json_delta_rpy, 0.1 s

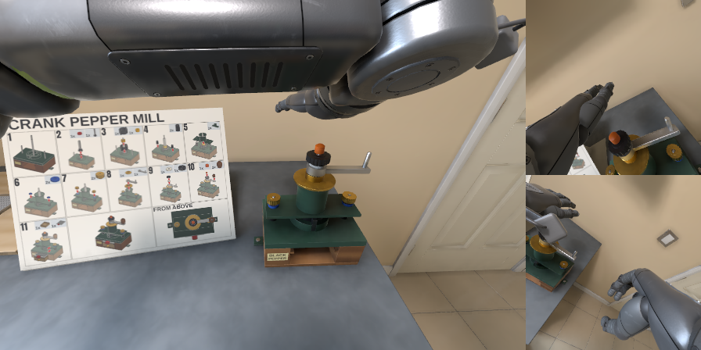R 402 -322 303, 0 0 -100, 100 1 0, 36, tips 15 21 124, 23 72 125, 6 72 126, -10 40 66, -21 39 60. L 531 -100 230, 33 -6 -94, -94 -16 -32, 30, tips 56 -104 74, 27 -143 97, 4 -153 102, -18 -145 98, -40 -123 85. Base. Head 0 17. Camera 218 -3 362, 85 0 -52, 0 -100 0

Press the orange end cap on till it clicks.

{"left": {"position": {"x": 4.8, "y": -1.4, "z": -10.4}, "rotation": {"roll": 1.8, "pitch": -2.5, "yaw": -1.4}}}
